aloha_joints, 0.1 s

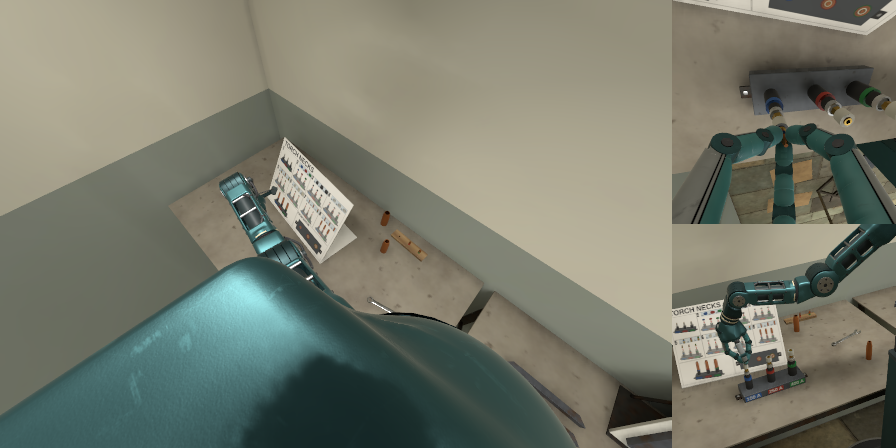R joints -84 45 52 -9 -71 -159, 142 542 158, -10 -20 -97, -42 -88 23, 5, tips 0 -11 152, 9 5 153, -9 5 153. Torso joints 837. Base. Camera 74 53 867, 34 40 -85, 76 -65 0
[-1.467, 0.784, 0.900, -0.163, -1.243, -2.776, 0.03, 0.000, -0.011, 0.152, 0.009, 0.005, 0.153, -0.009, 0.005, 0.153, 0.837, 0.000, 0.000, 0.000]

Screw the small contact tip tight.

[-1.479, 0.796, 0.874, -0.341, -1.346, -2.315, 0.00, 0.000, -0.003, 0.148, -0.001, -0.001, 0.147, 0.002, -0.002, 0.146, 0.837, 0.000, 0.000, 0.000]
